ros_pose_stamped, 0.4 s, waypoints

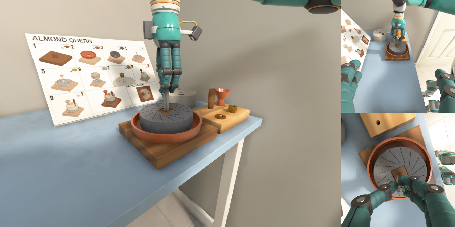R 492 -220 934, 0 0 -100, -98 19 0, 1, tips 0 -9 145, 12 8 146, -12 11 147. L 454 143 1131, 7 -83 -56, -100 -8 0, 126, tips 0 75 145, 12 -74 147, -12 -74 147. Base. Head -31 22. Camera 182 -48 1004, 80 -48 -37, -51 -86 0
right_pose: {position: {x: 0.4917, y: -0.2196, z: 0.9338}, orientation: {x: -0.636, y: 0.771, z: 0.000, w: 0.002}}
right_gripper: {position: 0.0012}
right_thumb: {thumb_x: 0.0000, thumb_y: -0.0087, thumb_z: 0.1451}
right_index: {index_x: 0.0115, index_y: 0.0083, index_z: 0.1460}
right_middle: {middle_x: -0.0115, middle_y: 0.0108, middle_z: 0.1470}
left_pose: {position: {x: 0.4544, y: 0.1427, z: 1.1314}, orientation: {x: 0.649, y: -0.599, z: 0.346, w: 0.318}}
left_gripper: {position: 0.1261}
left_thumb: {thumb_x: 0.0000, thumb_y: 0.0751, thumb_z: 0.1454}
left_index: {index_x: 0.0115, index_y: -0.0741, index_z: 0.1465}
left_middle: {middle_x: -0.0115, middle_y: -0.0741, middle_z: 0.1465}
base: {forward: 0.0000, left: 0.0000, turn_left: 0.000}
head: {pan: -0.540, tilt: 0.382}

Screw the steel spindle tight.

right_pose: {position: {x: 0.4894, y: -0.2240, z: 0.9345}, orientation: {x: -0.243, y: 0.970, z: -0.001, w: 0.002}}
right_gripper: {position: 0.0000}
right_thumb: {thumb_x: 0.0000, thumb_y: 0.0028, thumb_z: 0.1400}
right_index: {index_x: 0.0115, index_y: 0.0012, index_z: 0.1432}
right_middle: {middle_x: -0.0115, middle_y: -0.0024, middle_z: 0.1419}
left_pose: {position: {x: 0.4544, y: 0.1426, z: 1.1313}, orientation: {x: 0.649, y: -0.599, z: 0.346, w: 0.318}}
base: {forward: -0.0001, left: -0.0002, turn_left: 0.000}
